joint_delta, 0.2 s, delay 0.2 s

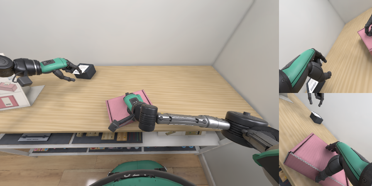R joints 48 35 -76 133 4 -82 66, 385 23 72, 25 9 -96, 91 33 26, 96, tips 15 -13 123, 21 105 124, 4 107 125, -13 107 122, -28 101 104. L joints 64 81 -63 101 125 -36 -53, 540 296 178, 34 -25 -91, -60 69 -42, 22, tips 15 -21 124, 15 -72 126, 6 -43 74, -10 -40 66, -22 -39 60. Torso joints 283. Base. Head -4 43. Camera 118 -6 486, 67 -6 -74, -8 -100 1

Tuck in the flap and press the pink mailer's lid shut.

R504467519449496475517499t500502501i500501500m500499500r500499500l499503498 L500499500499499499501501t500500501i500500500m500500499r500500500l501500500 B500500500 E501500
